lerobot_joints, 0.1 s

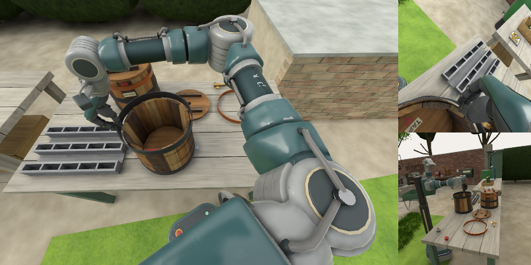R joints 95 24 -92 95 95 -71 2, 500 53 229, -12 -30 -95, 32 89 -32, 0, tips 15 42 124, 23 53 125, 7 55 124, -10 42 56, -22 42 51. Torso joints 692. Base. Head -31 58. Camera 114 -38 629, 45 -28 -85, -52 -85 0
{"j1.pos": 95.3, "j2.pos": 23.7, "j3.pos": -92.4, "j4.pos": 95.3, "j5.pos": 94.6, "j6.pos": -70.8, "j7.pos": 1.6, "grip.pos": 0, "thumb_x.pos": 15.2, "thumb_y.pos": 42.2, "thumb_z.pos": 123.9, "index_x.pos": 23.3, "index_y.pos": 52.7, "index_z.pos": 124.7, "middle_x.pos": 6.5, "middle_y.pos": 54.8, "middle_z.pos": 124.4, "ring_x.pos": -10.3, "ring_y.pos": 41.9, "ring_z.pos": 56.0, "little_x.pos": -21.7, "little_y.pos": 41.7, "little_z.pos": 51.0, "t1.pos": 692.3, "forward.pos": 0.0, "left.pos": 0.0, "turn_left.pos": 0.0, "pan.pos": -31.4, "tilt.pos": 57.8}

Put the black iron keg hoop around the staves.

{"j1.pos": 95.5, "j2.pos": 23.0, "j3.pos": -92.7, "j4.pos": 94.7, "j5.pos": 94.8, "j6.pos": -71.7, "j7.pos": 1.6, "grip.pos": 0, "thumb_x.pos": 25.9, "thumb_y.pos": 95.3, "thumb_z.pos": 79.0, "index_x.pos": 15.9, "index_y.pos": 24.0, "index_z.pos": 106.9, "middle_x.pos": 3.3, "middle_y.pos": 27.0, "middle_z.pos": 105.4, "ring_x.pos": -10.5, "ring_y.pos": 42.1, "ring_z.pos": 55.9, "little_x.pos": -21.3, "little_y.pos": 41.7, "little_z.pos": 50.8, "t1.pos": 692.5, "forward.pos": 0.0, "left.pos": -0.1, "turn_left.pos": 0.0, "pan.pos": -31.4, "tilt.pos": 57.8}
